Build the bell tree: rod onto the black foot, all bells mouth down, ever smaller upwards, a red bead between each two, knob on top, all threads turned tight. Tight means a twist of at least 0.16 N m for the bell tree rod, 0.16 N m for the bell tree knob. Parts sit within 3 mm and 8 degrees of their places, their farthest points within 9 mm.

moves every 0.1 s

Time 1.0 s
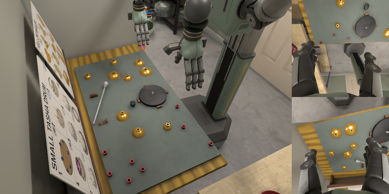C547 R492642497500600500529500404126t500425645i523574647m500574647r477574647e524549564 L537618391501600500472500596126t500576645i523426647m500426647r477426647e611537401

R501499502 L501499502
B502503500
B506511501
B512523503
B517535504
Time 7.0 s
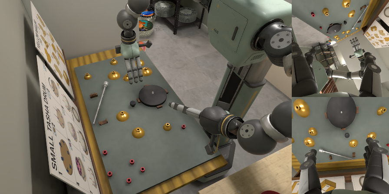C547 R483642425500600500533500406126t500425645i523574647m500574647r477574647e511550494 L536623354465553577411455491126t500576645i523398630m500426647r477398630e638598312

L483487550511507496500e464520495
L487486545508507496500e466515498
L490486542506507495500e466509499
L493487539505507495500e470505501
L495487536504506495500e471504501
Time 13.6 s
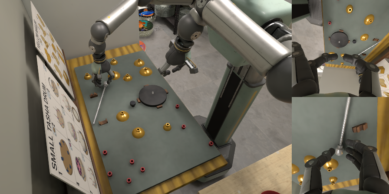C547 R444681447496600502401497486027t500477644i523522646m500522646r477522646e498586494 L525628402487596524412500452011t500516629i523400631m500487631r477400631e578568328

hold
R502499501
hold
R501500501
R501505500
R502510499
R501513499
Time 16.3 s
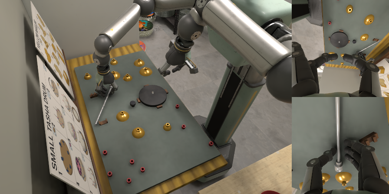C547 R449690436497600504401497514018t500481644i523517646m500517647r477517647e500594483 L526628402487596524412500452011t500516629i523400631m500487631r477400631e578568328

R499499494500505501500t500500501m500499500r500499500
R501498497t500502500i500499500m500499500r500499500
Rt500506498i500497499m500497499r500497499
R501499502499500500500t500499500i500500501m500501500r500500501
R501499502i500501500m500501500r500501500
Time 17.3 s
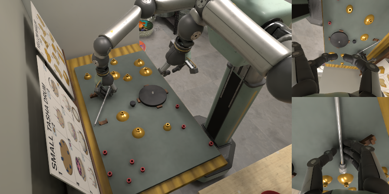C547 R448690434497600503402496518017t500482644i523517646m500516646r477517646e501595481 L526628402487596524412500452011t500516629i523400631m500487631r477400631e578568328

hold
hold
R502500502
hold
hold
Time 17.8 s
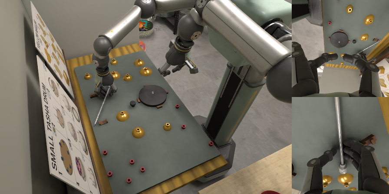C547 R448690434497600503402496518017t500482644i523517646m500516646r477517646e501595481 L526628402487596524412500452011t500516629i523400631m500487631r477400631e578568328

R501499502
hold
Rt500501500i500499500m500499500r500499500
R500499501t500504500i500496500m500496500r500496500
R499499500
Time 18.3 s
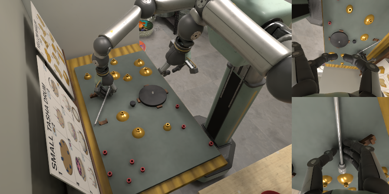C547 R448690434497600503402496518015t500482644i523516646m500515646r477516646e501595480 L526628402487596524412500452011t500516629i523400631m500487631r477400631e578568328

Rt500504500i500496500m500496500r500496500
Rt500504500i500496500m500496500r500496500
Rt500504500i500496500m500496500r500496500
Rt500504500i500496500m500496500r500496500
Rt500499500i500496500m500501500r500495500
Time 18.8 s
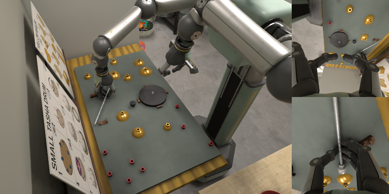C547 R447690434497600503402496518005t500487645i523511646m500510647r477511647e502595480 L526628402487596524412500452011t500516629i523400631m500487631r477400631e578568328

Rt500501500i500500499m500499500r500499500
Rt500504498i500499499m500498499r500499499
Rt500508497i500498499m500497499r500498499
R501500502t500507497
R501499502t500506498m500497499r500497499
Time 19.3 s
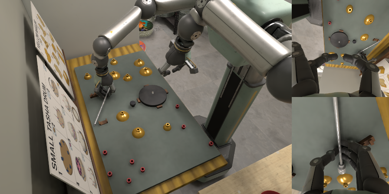C547 R447690434497600503402496518004t500488644i523510646m500510646r477510647e502595479 L526628402487596524412500452011t500516629i523400631m500487631r477400631e578568328

R502496502
R502493502
R502486502500499500500i500497499
R502479501500498500500
R503468502500496500500
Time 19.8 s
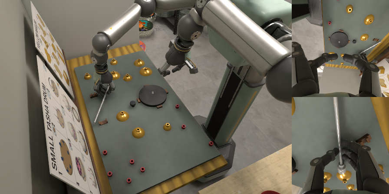C547 R447685434497600503401496517004t500488645i523510646m500510646r477510647e501592481 L525628402487596524412500452011t500516629i523400631m500487631r477400631e578568328

R505463503498495499500
R509468503494495499500e494478525
R514478503490495498500
R519485504486495497500
R522491504484495497500 L501500502
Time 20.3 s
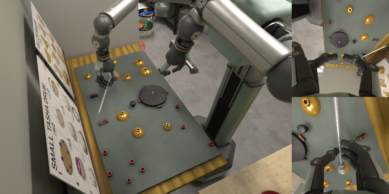C547 R453671434499599489400500507004t500488645i523510646m500510646r477510647e498583499 L526628402487596524412500452011t500516629i523400631m500487631r477400631e578568327

R524492503482495497500
R525492502481496496500
R525492503481495496500
R525492503482495496500e505515547
R524492502482495497500e508514542
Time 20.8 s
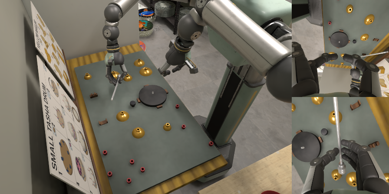C547 R466667434507590457400506498004t500488645i523510646m500510646r477510647e499589528 L526628403487596524412500452011t500516629i523400631m500487631r477400631e578568327

R524492502481495497500
R525493502481495496500
R524493502482495496500
R524493502482495496500
R524493502481495496500
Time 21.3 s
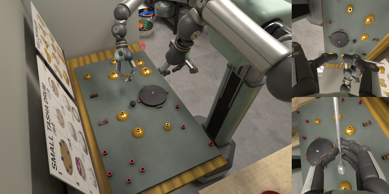C547 R479663434516570431401509486004t500488645i523510646m500510646r477510647e506599549 L525628403487596524412500452011t500516629i523400631m500487631r477400631e578568328

R524494502481495497500
R525494501481495497500
R525494501482495497500
R524494501482495496500e512514514
R524494501482495496500
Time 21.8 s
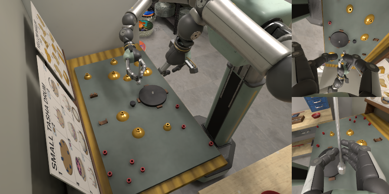C547 R492659434527542413404507474004t500488645i523510646m500510646r477510647e514609560 L525628403487596524412500452011t500516629i523400631m500487631r477400631e578568328

R524494500482495497500m500496499r500496498
R525494500482495497500
R524494500482495497500
R522494500484496497500
R518495500486496497500
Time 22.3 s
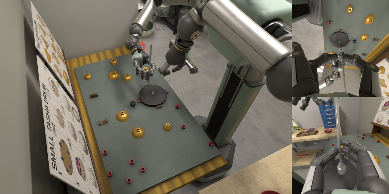C547 R504656434536511407407502464004t500488645i523510646m500510647r477509646e519618564 L525628403487596524412500452011t500516629i523400631m500487631r477400631e578568328

R514497500490497498500
R509498500494499499500
R505498500497499499500
hold
hold
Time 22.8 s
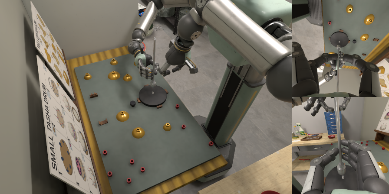C547 R509655434539500408408500461004t500488645i523510646m500510647r477509646e521621564 L525628403487596524412500452011t500516629i523400631m500487631r477400631e578568328

hold
hold
R501499498
hold
hold
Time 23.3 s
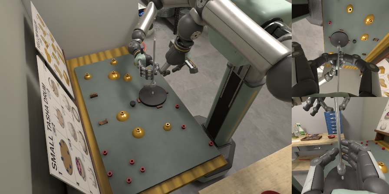C547 R508655433539500408408500461004t500488645i523510646m500510647r477509646e520621563 L525628403487596524412500452011t500516629i523400631m500487631r477400631e578568328

R501499499
hold
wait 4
R502504500499500500500 L501497501500498499500
R502511500 L500494503500496499500e499490505
R502517500498500500500 L498490506499493499500e498481510
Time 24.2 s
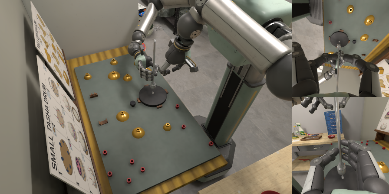C547 R509657433539499408408500461004t500488645i523510646m500510647r477509646e520623563 L525627403487596523414501449011t500516629i523400631m500487631r477400631e578566328

R502520499 L497485508498489497500e496476513
R502518500499500500500 L496481510498485496500e494472518
R501512500 L496480511498484496500e494471521
R501508500500501500500 L496479512498483496500e495470524
R501506500500502500500m500496498r500498499 L495478512498483496500e496469526
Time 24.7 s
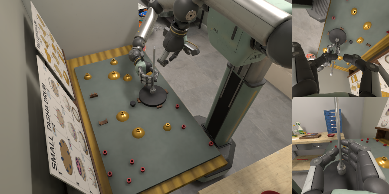C547 R509666433538497408408499462004t500488645i523510646m500510647r477509646e520627560 L522617408488598516431503428011t500516629i523400631m500487631r477400631e576551338

R502503500500504500500 L495478511497483496500e497470527
R502501500500508500500i500497499 L495478511497483496500e497472529
R503500499500513500500e510501512 L494481513498482496500e496474531
R503500499501516500500 L492486515498483496500e495478532
R503500500501518500500 L490491518498483496500e491481535
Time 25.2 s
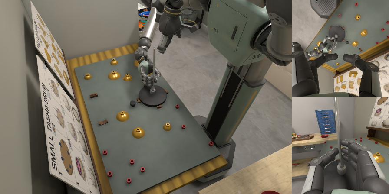C547 R509667433522497402402499478004t500488645i523510646m500509646r477510646e525628565 L519607415492599508458504409011t500516629i523400631m500487631r477400631e575536354

R503500500500519500500 L489496521498482496500e489484538
R503500499500519500500 L488500523498483496500e488487539
R503499499500519500500 L487501523498484496500e488490539
R503499499500517500500 L489501521498485497500e490493536
R502499499500514500500 L491501517498487498500e493495531
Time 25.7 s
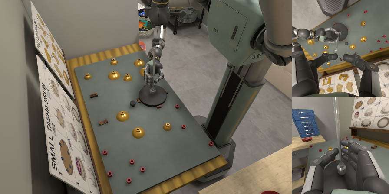C547 R510667433487498401401499513004t500488645i523510646m500509646r477510646e532631570 L512607428499600501489501401011t500516629i523400631m500487631r477400631e569529375

R502499499500510500500 L494501511499491498500e496496523
R501499499500506501500 L497500507500493499500e499496515
R501500499500503501500 L499500502500483500500e502496508
L500501499500469500500e500499503
L501501499500458500500e499501500
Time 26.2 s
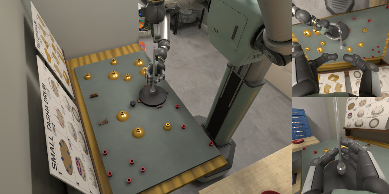C547 R510667433477498403403499523004t500488645i523510646m500509646r477509646e534633570 L510608432501600500521500402011t500516629i523400631m500487631r477400631e569527383

L501501499500450500500e499501500
R500499499 L501501499500448500500e498502499
L501501499500446500500e499502499
L501501499500447501500e496504497
L501502498500449501500e494506495
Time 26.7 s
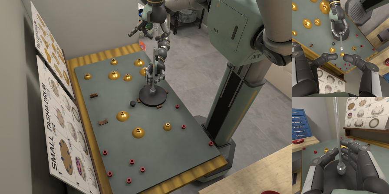C547 R510667433477498403403499523004t500488645i523510646m500509646r477509646e534633570 L509608432501600500592499461011t500516629i523400631m500487631r477400631e568528383

L501502498500453500500e497503498
L501501499500462500500
L502499500500478500500
hold
hold
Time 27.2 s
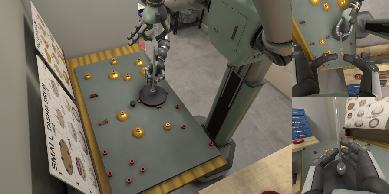C547 R510667433477498403403499523004t500487645i523509646m500509646r477509646e534633570 L509609431501600500599499516011t500516629i523400631m500487631r477400631e567529381

L501500499
hold
hold
L501500498
L502500497
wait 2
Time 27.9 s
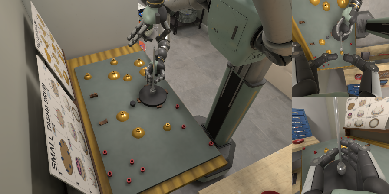C547 R510667433477498403403499523004t500487645i523510646m500509646r477509646e534633570 L509609431501600500599499516011t500516629i523400631m500487631r477400631e567530381

hold
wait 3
Rt500503499i500498499m500499500r500499500 L501503499
Rt500499500i500499500m500499500r500499500 L502507499
Ri500501500m500501500r500501500 L502513498e496505495
R501500499 L502518498e495507494
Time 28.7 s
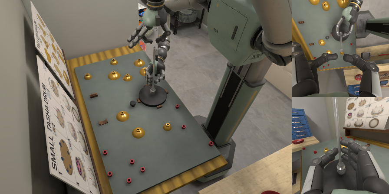C547 R509667434477498403403499524006t500486645i523510646m500509646r477509646e534633570 L509612431501600500599499516011t500516629i523400631m500487631r477400631e566531380

R503500504t500500499i500502500m500502500r500502500 L502521499
R504499511t500499500i500502500m500502500r500502500 L502520499
R506499520t500495500i500506500m500506500r500506500 L502514500e489513492
R507500526500499502500i500507500m500507500r500507500 L502509500e490512493
R504499521500497505500 L502505499500502500500
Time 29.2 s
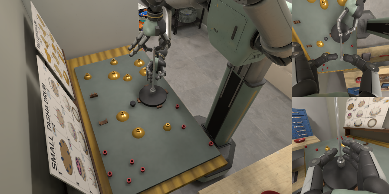C547 R511667442477498403403498523014t500482645i523515646m500514646r477515646e538628576 L510622430501600500599499516011t500516629i523400631m500487631r477400631e561536376

R501497512501495509500 L502503499500504500500i500498498m500502500r500498498
R497497507502493513500 L501502499500505500500m500505500
R496496504502492515500 L501501499500505500500m500505500
R496495504502492516500 Lm500505500
R495495505503491517500 Li500497497m500505500r500497497
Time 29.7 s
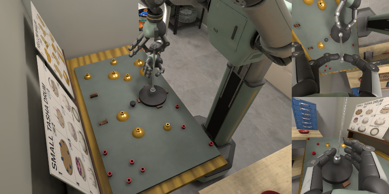C547 R510665446490497401404474510019t500481645i523518646m500518646r477518646e537622578 L510623430501600500600499508007t500516629i523401632m500491631r477401632e561537376

R495496505503491517500 Lt500498499m500502498
R496496504503491517500 Lt500493496i500499499m500509493r500499499
R496495504502491517500 Lt500489494i500503502m500515489r500503502
R495494504502491517500 L502499499500503501500i500505504r500505504
R496495504503491517500 L502499500500516501500t500489495i500506504m500516490r500506504
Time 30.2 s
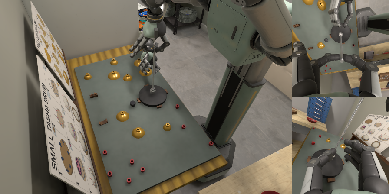C547 R507663449507502400417445493019t500480645i523518646m500518646r477518646e535618578 L510623430501600500600499507003t500513628i523406636m500493630r477406636e561537376

R496495504503491517500 L502499500500531500500t500489494i500504503m500517489r500504503
R496495504503492516500 L502499500500542499500e506492507
R496495504503492517500 L502499500500551500500t500489493m500519487
R496495504502491517500 L502499500500553500500t500487492i500500499m500521485e508489509
R496494504502491517500 L502499499500554500500t500487491m500522484r500501500
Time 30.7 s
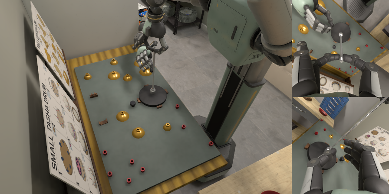C547 R505661452521512403440423477019t500480645i523518646m500518646r477518646e533613578 L510623431500600500574500433002t500513628i523411640m500493630r477410640e565532379

R496494503503491517500 L502499499500553500500
R496495503503491517500 L502499499500555500500i500498499e509490512
R496495503503491517500 L502499498500554500500r500504502
R497495504503491517500 L502499498499554500500r500506503
R497494504503492517500 L502499498499553500500e508490514
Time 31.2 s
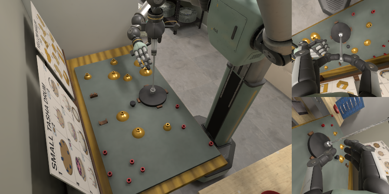C547 R502659454531526408472410465019t500480645i523518646m500518646r477518646e529609576 L510623431501600500483500401002t500513628i523412641m500493630r477415642e570527383

R496495503503492516500 L502499497500554500500r500505503
R496495503503491516500 L502499497500553500500r500505502
R496496502502490517500 L501499497500554500500
R497497501501490516500 L501499497500553501500e503497507
R497498500500489515500e488491490 L501499497500553501500e500501502
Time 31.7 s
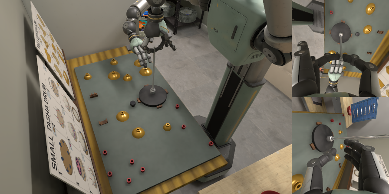C547 R500658456536540415507409460019t500480645i523518646m500518646r477518646e525605574 L511623431501600500408501462002t500512628i523412640m500492630r477422645e574523388

R497500498499488514500 L500499496500554501500e497502500
R497501497498487514500 L499499496500553501500e499501502
R498503497497486513500 L499500497500554501500e499500502
R498504496497486512500 L500500497500553501500e497502500
R498505494496485511500 L499500497500553501500e498501501
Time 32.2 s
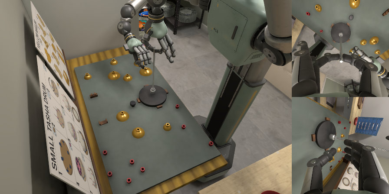C547 R498659456544547424539413469019t500480645i523518646m500518646r477518646e518601566 L511623431501600500419501558002t500512628i523412640m500492630r477422645e574523388

R497506493496485511500 L498499497500554501500e499501502
R498506494495485510500 L498499498500555501500e497502500
R498505494495485510500 L499500499500554501500
R498505494496485510500 L499500499500552501500e499500502
R499506494496484511500 L499500499500554500500e496503498
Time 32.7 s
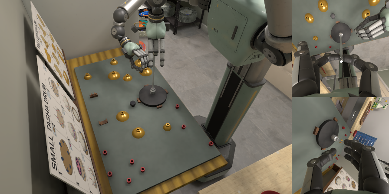C547 R496663453556551434561421491019t500480645i523518646m500518646r477518646e509598555 L511623430501600499506501600002t500512628i523412640m500493630r477422645e574522389

R499506494496485511500 L498499499501553500500e495504496
R499506493495485510500 L499499500501552500500e498501500
R499505493495484510500 L499500500501548500500
R499505494496485511500 L499500500500539500500t500490494m500517489
R499505495496485511500 L500499500500522501500t500496498m500506497
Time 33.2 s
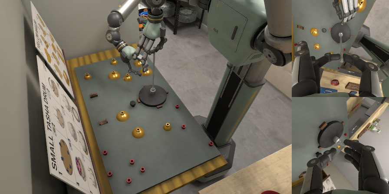C547 R495666450562557447574435517019t500480645i523518646m500518646r477518646e502592541 L510623430501600499582499558002t500513628i523412640m500493630r477422645e575522390

R499506494495485510500 Lt500501500m500500501
R499506493495485510500 Lm500499500
R499505494496485511500
R499505494496484511500 L501500500t500501499m500499499
R500505494495484511500 Lt500502499m500497499
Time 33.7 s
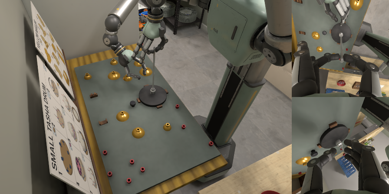C547 R494670448564566460576453544019t500480645i523518646m500518646r477518646e499585528 L510623430500600500585500552006t500515629i523412640m500492631r477422645e576521390

R500505494495485510500 Lt500503499m500496499
R499506494496485510500 Lt500503500m500497500
R499506494496485511500
R501505494495485511500 Lt500500501i500495497m500498501r500492496
R501504495495485510500 Lt500498501i500494496r500486493
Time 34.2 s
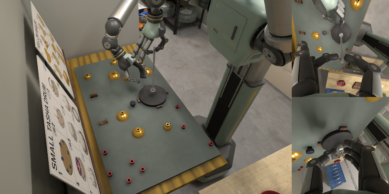C547 R493674445560575472567472569019t500480645i523518646m500518646r477518646e498579518 L510623430500600500585500552013t500518628i523411640m500488630r477421644e575521391

R500505495495485510500 Li500489491m500498500r500486492
R500505495496487509500 Lt500498500i500491493r500487491
R500504495497488508500e500498487 Li500492493m500499500r500488491
R501503497498492506500e500501491 Li500495496
R501501498498495504500
